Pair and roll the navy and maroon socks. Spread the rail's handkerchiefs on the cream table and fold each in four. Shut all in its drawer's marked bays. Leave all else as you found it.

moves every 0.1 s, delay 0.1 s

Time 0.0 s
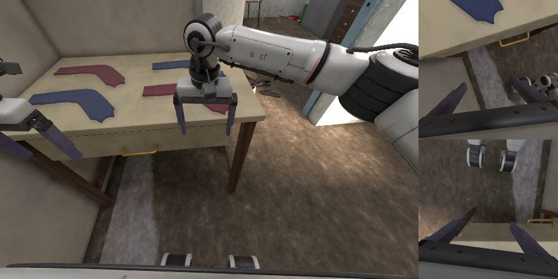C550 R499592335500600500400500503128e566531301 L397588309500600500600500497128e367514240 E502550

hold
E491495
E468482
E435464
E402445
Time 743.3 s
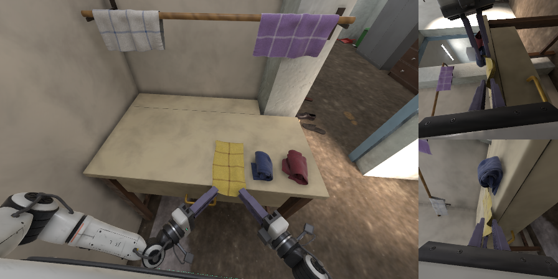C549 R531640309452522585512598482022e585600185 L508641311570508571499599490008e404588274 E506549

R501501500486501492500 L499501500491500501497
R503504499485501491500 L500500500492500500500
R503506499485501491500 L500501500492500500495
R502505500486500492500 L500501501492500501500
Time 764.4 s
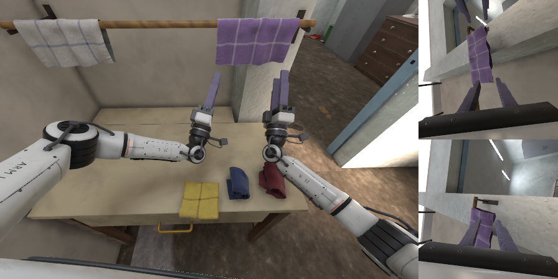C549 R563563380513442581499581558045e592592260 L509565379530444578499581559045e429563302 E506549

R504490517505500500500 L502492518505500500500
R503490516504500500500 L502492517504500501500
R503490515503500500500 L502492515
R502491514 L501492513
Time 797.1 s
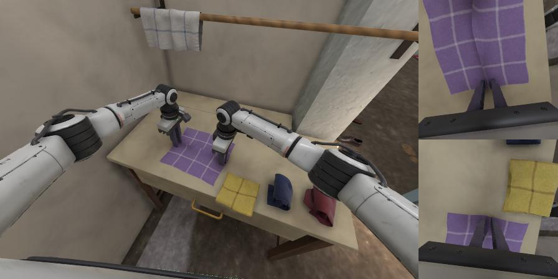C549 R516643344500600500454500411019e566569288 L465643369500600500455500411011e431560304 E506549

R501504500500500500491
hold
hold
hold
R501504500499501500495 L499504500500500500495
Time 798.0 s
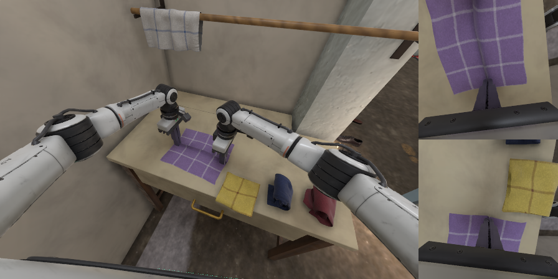C549 R516643344500600500454500411002e566569288 L465643370500600500455500411002e431560304 E506549

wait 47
R501498501 L499498500
R501492501 L499492500
R500485501 L500486500500501500500
R500482500 L500483499
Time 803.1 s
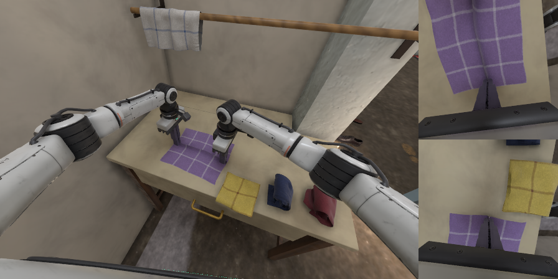C549 R517642344500600500454500411002e567569288 L464641369500600500455500411002e430559304 E506549

R500482500500500499500 L500482499
R500482500 L500481500e495488504
R499479500 L500480500
R500478500 L500478500
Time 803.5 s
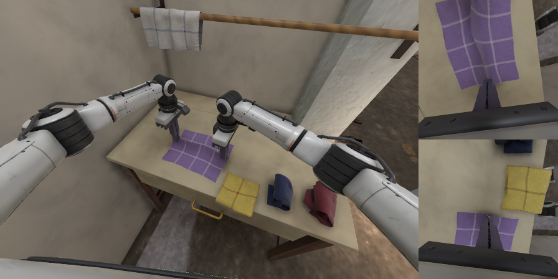C549 R517633344501600500454500411002e568566289 L464633369500600500454500411002e427555305 E506549

R500476500502499499500e506488504 L500476500501500499500
R500473500504499498500 L500473501502500498500
R500472499504499497500 L500471500503499498500
R500472500505500497500 L500472500503499499500
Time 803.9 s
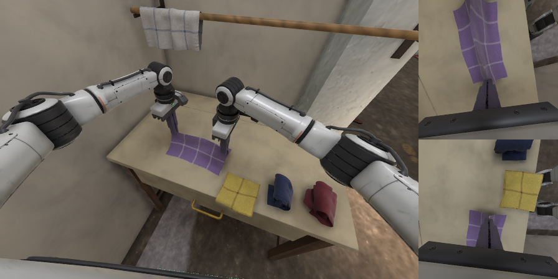C549 R517622344502600503455504411002e570561291 L464623369501600502454502411002e423550305 E506549

R500475500505500497500 L500475500503499499500
R500479500505498498500 L500479499503498498500
R500485502504493498500 L498485496502494499500
R500490504504488498500 L496490492500488500500
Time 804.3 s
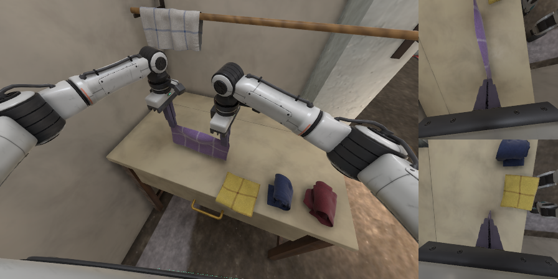C549 R516611344506599511456513411002e572557292 L464611369503600507456508410002e417547304 E506549

R499493506504485499500 L494493486500485500500
R498494508504484500500 L492494479500484500500
R497494510504483500500 L489494474499483500500e477498490
R497495511504483499500 L488495471499483500500e475497488
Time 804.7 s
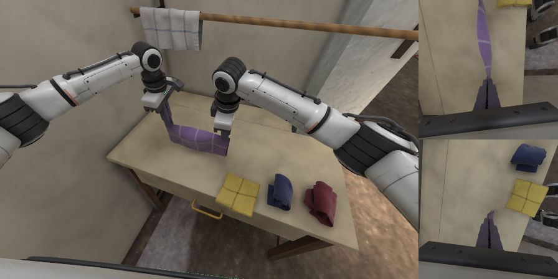C549 R516608346504598519476519405002e574555292 L462608363502600509476509403002e410546302 E506549

R497496511504483499500 L489496470500483500500
R496497511504483500500 L490498471499483500500
R494498510504484500500 L492498474499483500500
R493500509504484501500 L494500475499483500500
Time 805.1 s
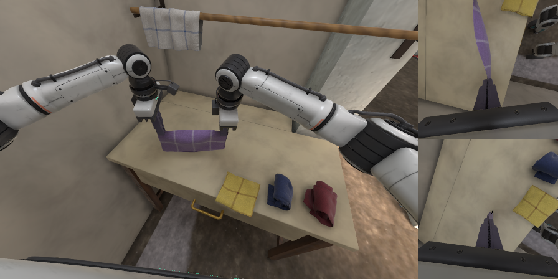C549 R515605351499597525502525403002e576553292 L457605350500600509502509400002e400546296 E506549

R492500509504483501500 L496501475499483500500
R491500508504483502500 L497500475499484500500
R490500508504484502500 L498500475499484500500
R489500508504484502500 L500500475499483500500
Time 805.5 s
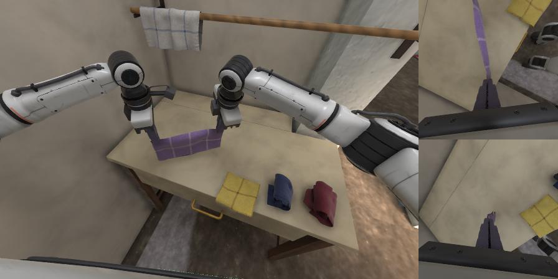C549 R511605355491595529526531409002e577553292 L455605339497600509527509404002e394547292 E506549

R488500508504484502500 L502500477500483500500
R488500508504484502500 L503500479500484500500
R487501508503484501500 L504500481499485500500
R487501508503485501500 L506500484499485500500
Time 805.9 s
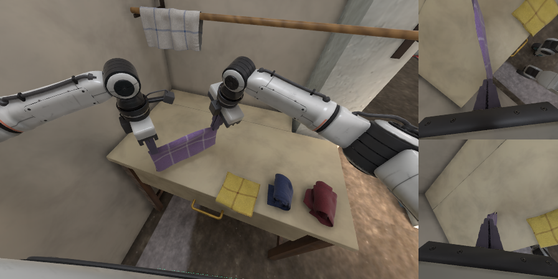C549 R506605359481593531547537420002e577554292 L455605329496600508550509414002e392548290 E506549

R488500509503485502500 L508501488499485500500
R488500508502486502500 L509501490499485500500
R488501508502486502500 L509501492500486500500
R488501508502486502500 L509501493500487500500
